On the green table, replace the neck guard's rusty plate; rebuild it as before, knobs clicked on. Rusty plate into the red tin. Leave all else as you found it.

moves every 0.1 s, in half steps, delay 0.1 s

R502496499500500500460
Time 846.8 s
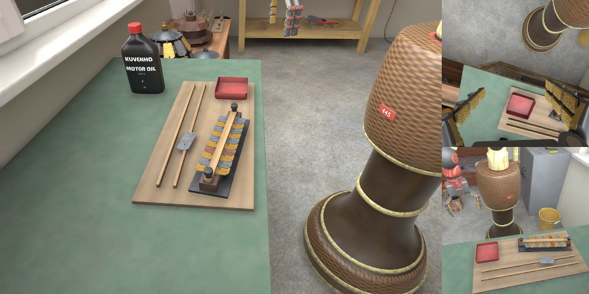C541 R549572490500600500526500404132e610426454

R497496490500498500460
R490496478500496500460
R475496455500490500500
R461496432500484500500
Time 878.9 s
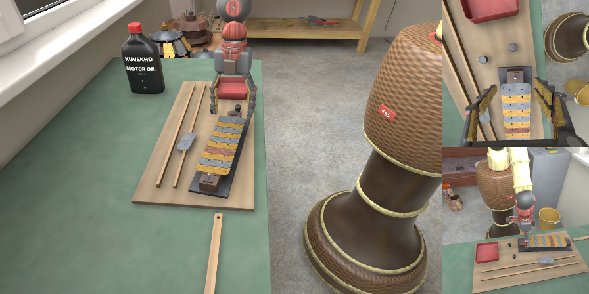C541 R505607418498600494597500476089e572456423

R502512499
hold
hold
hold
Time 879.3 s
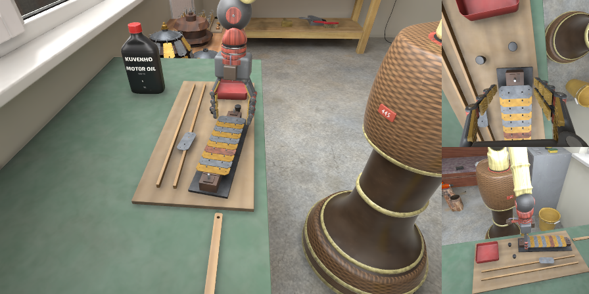C541 R505610418499600494597500476089e571458423

R502496501500500500486
hold
hold
hold
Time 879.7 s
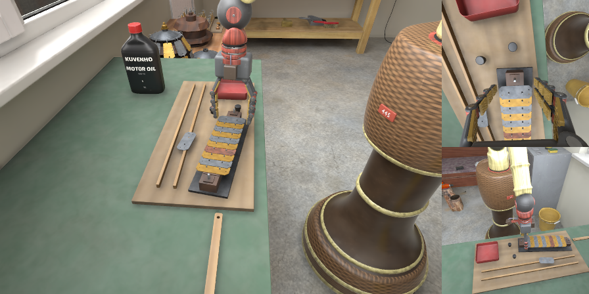C541 R506610418499600494597500476089e571458423

hold
hold
hold
hold
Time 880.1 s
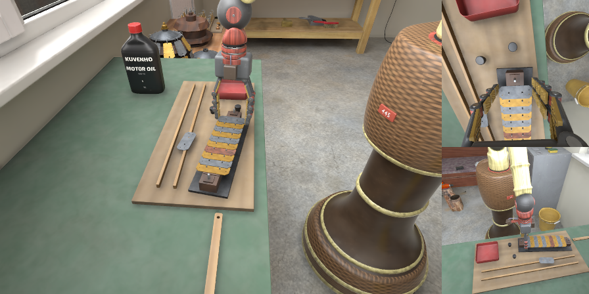C541 R506610418499600494597500476079e571458423

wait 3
R502482499
R499466496
R488458487
R476464471500498500500
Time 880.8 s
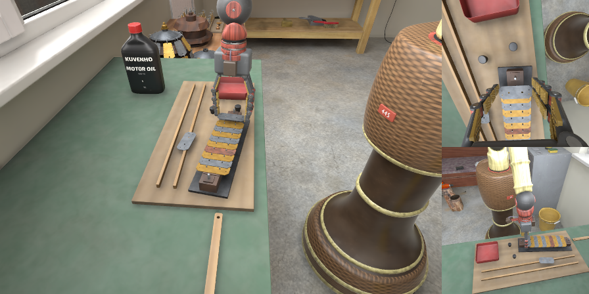C541 R505606417498600494597500476079e572456423

R455478450502496499500
R438492434502494499500
R429500424504492499500
R426498421502492501500
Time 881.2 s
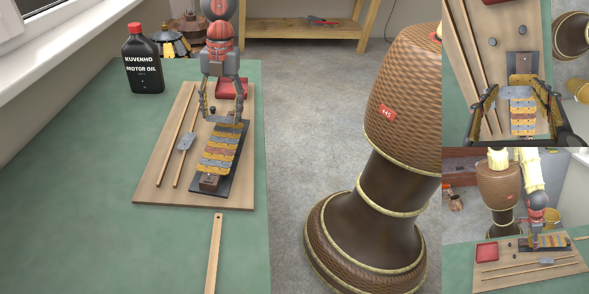C541 R495603407500600495598499479079e570458418

R426494421502492501500
R429494422502492501500
R429496422502492501500
R429504424501492502500
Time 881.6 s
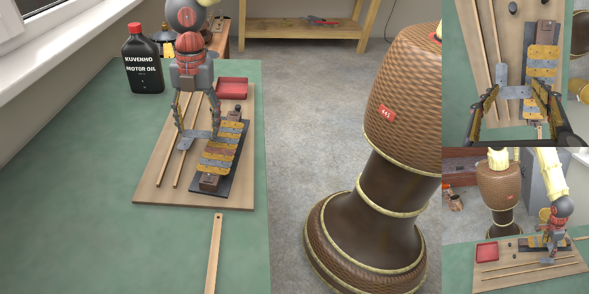C541 R480603390501600498599499485079e563468408

R435518431501492502500
R444534441501494502500
R459548455501496502500
R471550471501498502500
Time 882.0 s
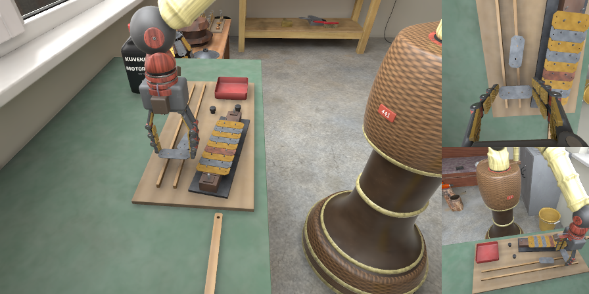C541 R467608376501600500599499490079e557483400

R486538487
R497522497499498502510
R502506501
hold
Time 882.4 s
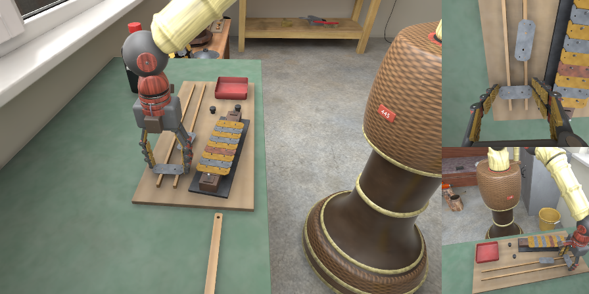C541 R464615373500600500600500491079e554495397

hold
hold
hold
hold
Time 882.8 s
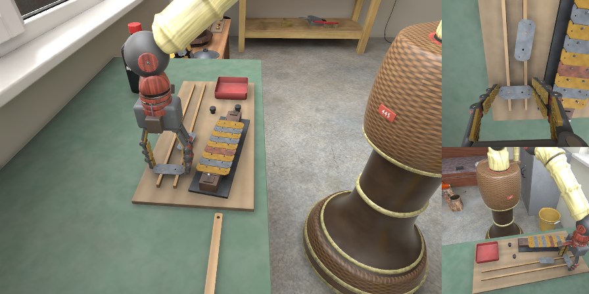C541 R464616373500600500600500491083e554495397

R503496503
hold
hold
hold
hold
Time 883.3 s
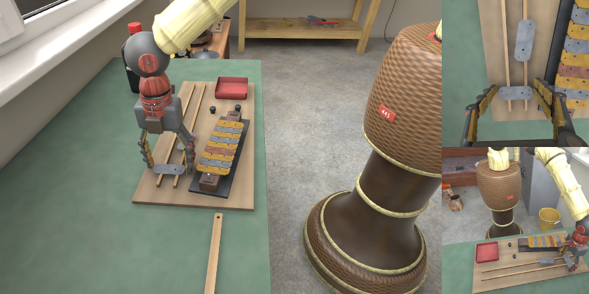C541 R464616373500600500600500491089e554495397

hold
R503494503
hold
hold
R503496503
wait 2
R503478503
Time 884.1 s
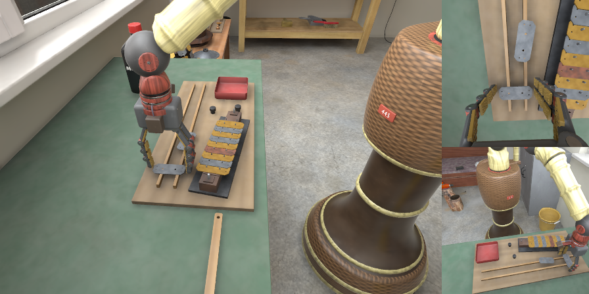C541 R464616373500600500600500491089e554495398

R506458507
R520436519500502500500
R539436535498504501500
R559452556498508501500
